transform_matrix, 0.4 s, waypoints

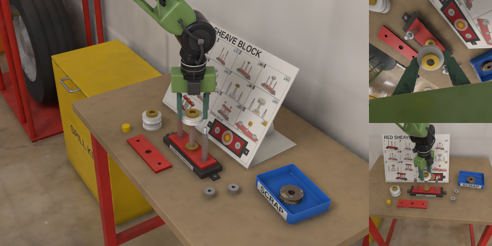R 917 -67 134, 0 0 -100, 95 -31 0, 56. Base. Camera 521 -1070 857, 29 77 -57, 94 -34 1
matrix: 0.308 0.952 0.000 0.917 0.952 -0.308 -0.001 -0.067 -0.001 0.000 -1.000 0.134; gripper: 0.056
base: 0.000 0.000 0.000

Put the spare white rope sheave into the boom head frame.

matrix: 0.306 0.952 -0.001 0.917 0.952 -0.306 -0.001 -0.067 -0.001 -0.001 -1.000 0.092; gripper: 0.047
